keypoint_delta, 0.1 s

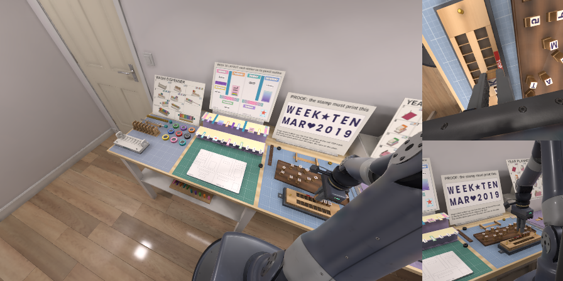R 471 613 251, 0 100 1, 37 -1 93, 14. Base. Camera 686, 0 72 69, 100 0 0

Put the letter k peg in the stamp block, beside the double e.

R499508500505501512495501486 B500500500
